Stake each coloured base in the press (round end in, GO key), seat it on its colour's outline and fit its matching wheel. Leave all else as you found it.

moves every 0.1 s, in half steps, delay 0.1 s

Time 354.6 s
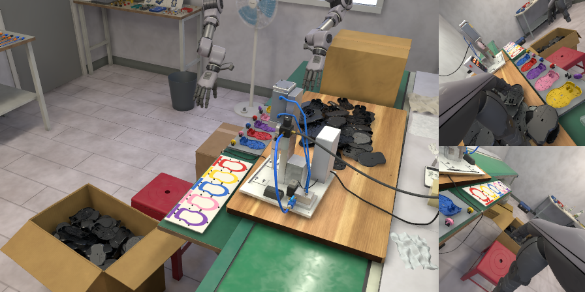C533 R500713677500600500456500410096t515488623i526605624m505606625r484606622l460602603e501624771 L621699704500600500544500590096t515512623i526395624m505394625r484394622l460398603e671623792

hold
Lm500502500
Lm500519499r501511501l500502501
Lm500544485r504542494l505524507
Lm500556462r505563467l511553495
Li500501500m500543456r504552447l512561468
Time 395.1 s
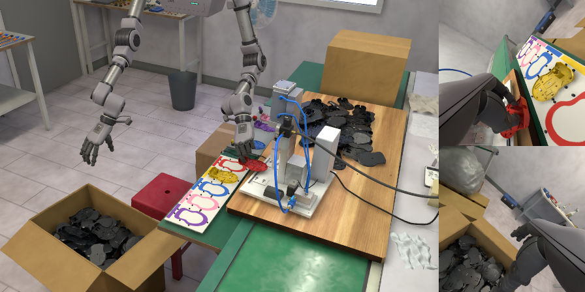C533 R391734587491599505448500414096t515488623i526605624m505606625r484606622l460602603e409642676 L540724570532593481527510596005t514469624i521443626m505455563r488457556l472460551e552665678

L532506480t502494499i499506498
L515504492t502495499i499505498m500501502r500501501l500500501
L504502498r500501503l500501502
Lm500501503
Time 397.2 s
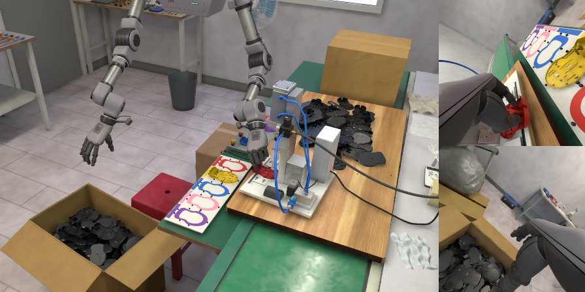C533 R391734587491599505448500414096t515488623i526605624m505606625r484606622l460602603e409642676 L550727564532592479530511595007t514470625i521441626m505456566r488458558l473461554e556662673

Lt500501500i500499500
Lt500503500i500497500
Lt501506500i501493500m500500502r500501502l500501502
Lt501505500m500501505r500501505l500501504
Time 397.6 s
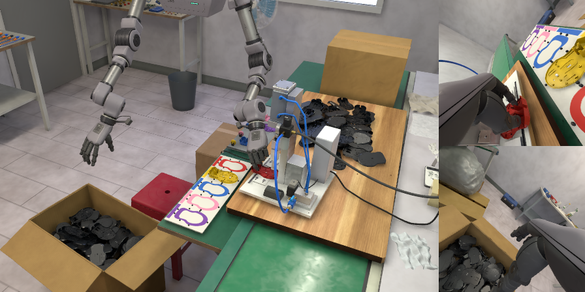C533 R391734587491599505448500414096t515488623i526605624m505606625r484606622l460602603e409642676 L550727564532592479530511595011t514473625i522438626m505456566r488458559l473461554e556662673

Lm500500506r500501505l500501504
Lm500500505r500501505l500500503
Lm500500503l500500502
L500500500m500500502r500500502
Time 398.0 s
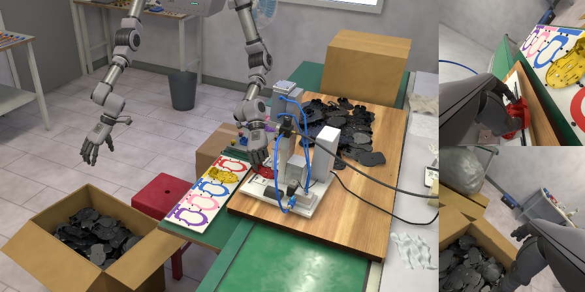C533 R391734587491599505448500414096t515488623i526605624m505606625r484606622l460602603e409642676 L550726564532592479530511595015t515475624i522434626m505456573r489460565l473462558e556662673

L500496500
L499488501r500500501l500500501
L497474506t500499500
L492462512503500500500
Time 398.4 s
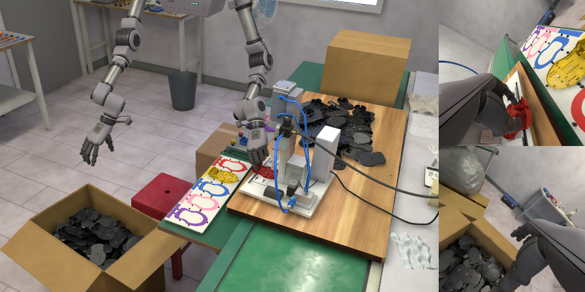C533 R391734587491599505448500414096t515488623i526605624m505606625r484606622l460602603e409642676 L549724564532592479530511595016t515476625i522434626m505456574r489460566l473462560e557662674

L480464525506502503500t500498500
L471474536506504503500
L478486531504502504500
L487494518
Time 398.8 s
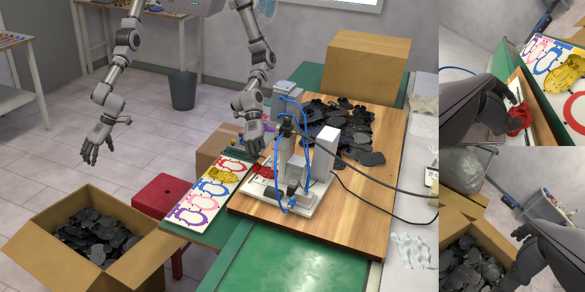C533 R391734587491599505448500414096t515488623i526605624m505606625r484606622l460602603e409642676 L545718570530594482532508594014t515474624i522434626m505456574r489460566l473462560e560661679

L495498506
hold
hold
L500500500
Li500499500
